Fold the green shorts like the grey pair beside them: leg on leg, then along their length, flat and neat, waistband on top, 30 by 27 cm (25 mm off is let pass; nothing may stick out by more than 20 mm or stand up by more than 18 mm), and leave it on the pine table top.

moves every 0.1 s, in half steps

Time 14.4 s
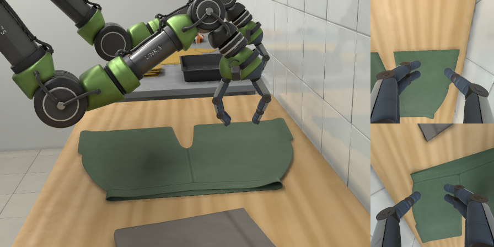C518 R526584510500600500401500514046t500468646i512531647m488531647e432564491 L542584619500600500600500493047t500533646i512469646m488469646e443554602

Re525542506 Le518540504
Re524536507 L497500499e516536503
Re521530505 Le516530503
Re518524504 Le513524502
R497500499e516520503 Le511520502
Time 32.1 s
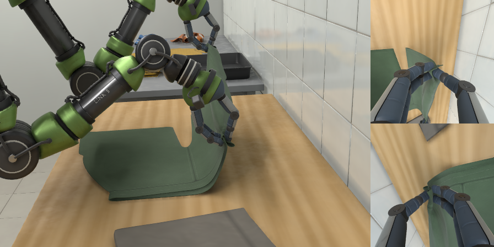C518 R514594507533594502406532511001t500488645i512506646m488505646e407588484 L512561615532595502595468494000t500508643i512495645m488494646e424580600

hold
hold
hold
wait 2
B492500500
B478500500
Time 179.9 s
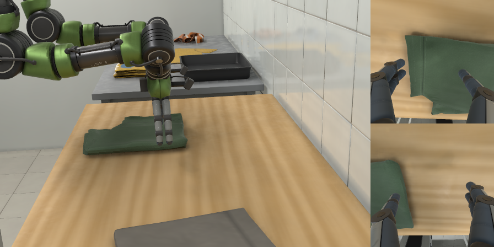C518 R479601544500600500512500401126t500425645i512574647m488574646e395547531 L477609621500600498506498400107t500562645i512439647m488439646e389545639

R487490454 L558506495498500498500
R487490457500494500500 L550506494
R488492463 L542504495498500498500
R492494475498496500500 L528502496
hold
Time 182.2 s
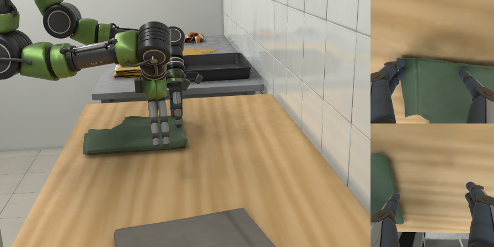C518 R477600537500600500516500401126t500425645i512574647m488574646e394547531 L487617620500600496506496400107t500562645i512439647m488439646e402541639

L497510507
L497506505
hold
hold
L498500500
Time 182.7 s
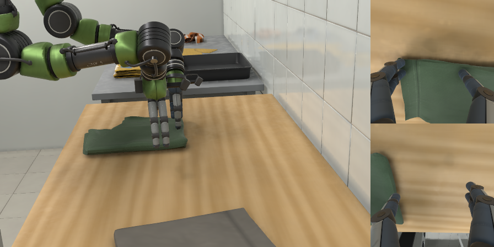C518 R477600537500600500516500401126t500425645i512574647m488574646e394547531 L487619620500600496506496400107t500562645i512439647m488439646e402541639

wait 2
L498500500
L498502500
L498504500i500500499
L498506500
L500506500
L500506500
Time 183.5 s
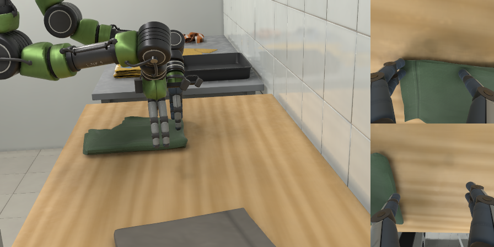C518 R477600537500600500516500401126t500425645i512574647m488574646e394547531 L487620620500600496506496400107t500562645i512439646m488439646e403541639

hold
L498504500
L498504500i500500501
L498506500
Lt500500501
hold
Lm500501501
Li500501501
L496506501
hold
L496506501t500498500i500502500m500502500
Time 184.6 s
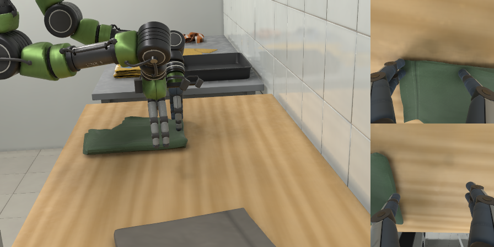C518 R477600537500600500516500401126t500425645i512574647m488574646e394547531 L487620620501600497506497400107t500562646i512439647m488439647e403540639

Lt500495501i500505501m500505501
Lt500491501i500508501m500508501
hold
Lt500495501i500506501m500506501
Lt500498500i500504500
Lt500500499i500503500m500503500
Lt500501499i500502500m500502500
L498498500500500500500
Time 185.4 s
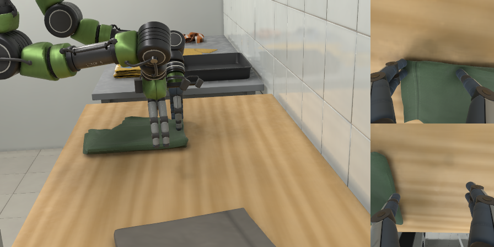C518 R477600537500600500516500401126t500425645i512574647m488574646e394547531 L487620620501600497506497400098t500557646i512443647m488442647e403540639

L496496501498500500500
L496492501
L494486501496500501500
L494480501
L496474501
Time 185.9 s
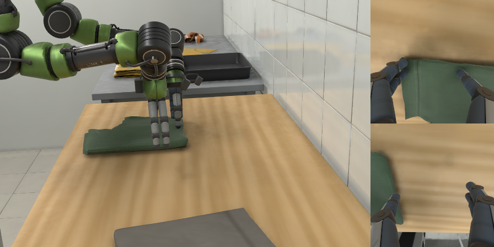C518 R477600537500600500516500401126t500425645i512574647m488574646e394547531 L487618620500600496506496400097t500558646i512444647m488444647e402541639

L496470501498500502500
L496470501
L496472501t500504500i500495500m500495500
L496474501
L498478500t500504500
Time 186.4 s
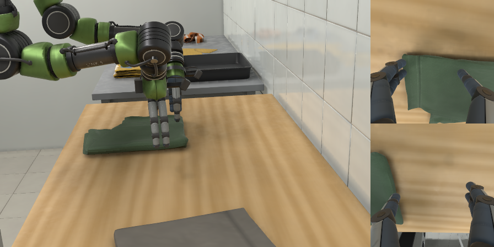C518 R477600537500600500516500401126t500425645i512574647m488574646e394547531 L487612620499600495506495400104t500561646i512440647m488440647e401541639

L498484500
hold
hold
hold
hold
L497494509t500509500i500491500m500491500
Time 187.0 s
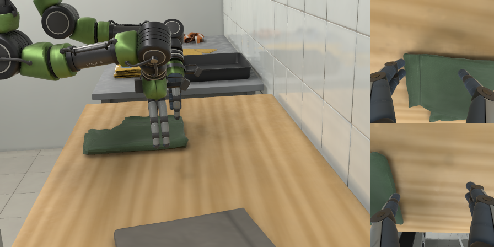C518 R477600537500600500516500401126t500425645i512574647m488574646e394547531 L486611620499600495506495400106t500562646i512439647m488439647e400541639

L495490517t500512500i500487500m500487500
L492484528502502500500t500511500i500490500m500490500
L492482536504502499500i500494500m500495500
L490478542
L491478546504500499500i500499500m500499500
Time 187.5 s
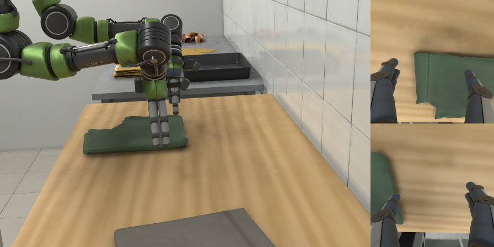C518 R477600537500600500516500401126t500425645i512574647m488574646e394547531 L485608627500600497505497400126t500575646i512425647m488426647e399542640

L488478551504500499500
L486480555506500499500
L485480561
L486482565
L487482569
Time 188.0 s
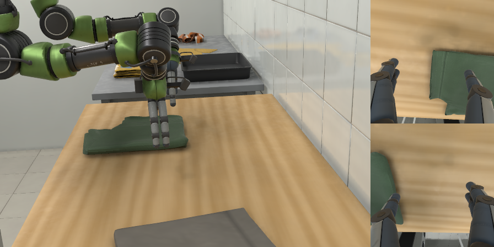C518 R477600537500600500516500401126t500425645i512574647m488574646e394547531 L483604638500600499505499400126t500575646i512426647m488426647e397542643

L485484571500500500500
L483484572
L483484572
L483486570
L485488569
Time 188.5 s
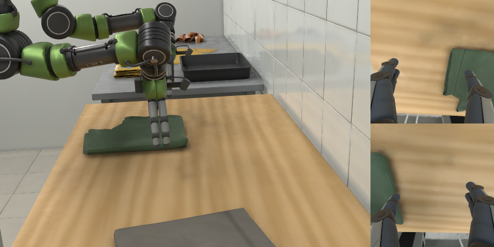C518 R477600537500600500516500401126t500425645i512574647m488574646e394547531 L480601653500600499505499400126t500575646i512426647m488426647e396543646

L486490565
L485492561
L486494555
L487494549
L491496532
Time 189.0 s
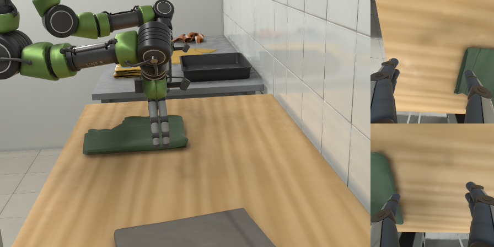C518 R477600537500600500516500401126t500425645i512574647m488574646e394547531 L478600664500600499505499400126t500575646i512426647m488426647e396542650

hold
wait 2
L498498500
hold
R500498512
R503500530
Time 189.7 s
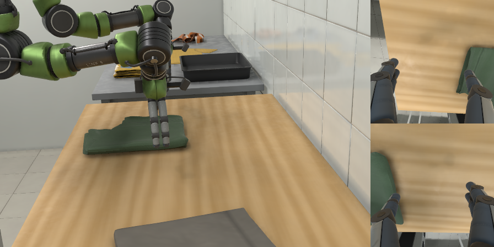C518 R477600537500600500516500401126t500425645i512574647m488574646e394547531 L478600666500600499505499400126t500575646i512426647m488426647e397542650

R506500552502498500500
R510502565
R512504577502496500500
R513506583502496500500
R512506587502496500500
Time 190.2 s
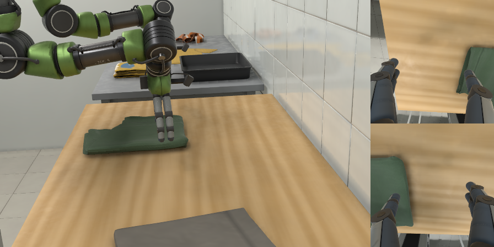C518 R479600550500600500518500402126t500425645i512574647m488574646e396547531 L478600666500600499505499400126t500575646i512426647m488426647e397542650

R512508589502496500500
R514508589504496499500
R514510589504496499500
R514512587504496499500
R513514583504494499500
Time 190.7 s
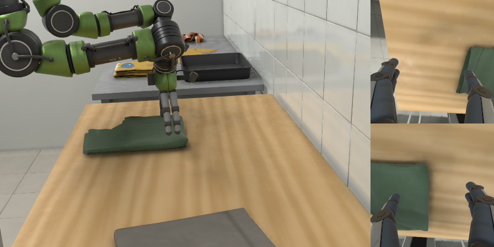C518 R482602568499600501521501402126t500425645i512574647m488574646e401546533 L478600666500600499505499400126t500575646i512426647m488426647e397542650

R511516579
R510516573504494499500
R509516567
R507518560502496500500
R507520554
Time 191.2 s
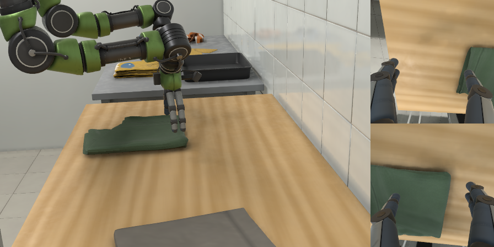C518 R485606583499600503524503403126t500425645i512574647m488574646e407546536 L478600666500600499505499400126t500575646i512426647m488426647e397542650

R506524550
R507524541
R503526532
R501524522
R500524512
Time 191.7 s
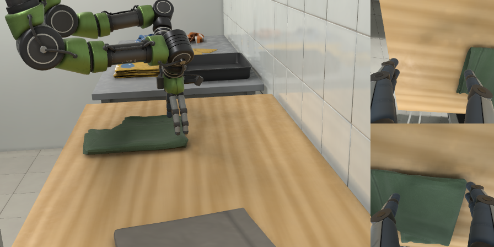C518 R486611591499600503525503403126t500425645i512574647m488574646e411545539 L478600666500600499505499400126t500575646i512426647m488426647e396542650

R499522506
R498520502
R498520500
R500518500
R500516500
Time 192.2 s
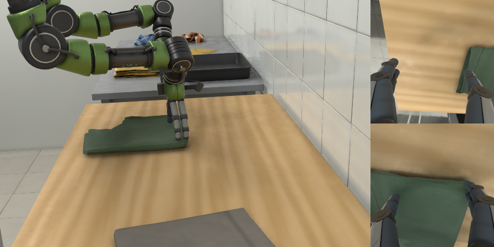C518 R486616592499600503525503403126t500425645i512574647m488574646e412544540 L477600666500600499505499400126t500575646i512426647m488426647e396542650

R498514498
R498510498
hold
hold
Rm500499501
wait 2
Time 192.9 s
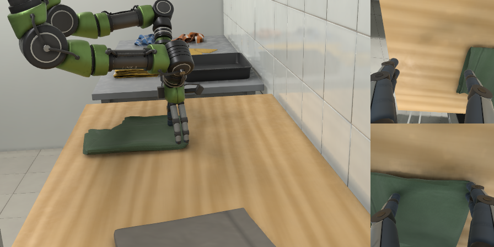C518 R486618592499600503524503403126t500425645i512574646m488575647e413544540 L477600666500600499505499400126t500575646i512426647m488426647e396542650

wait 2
R498502500
R498504500
Rm500498500
R500506498i500500501
hold
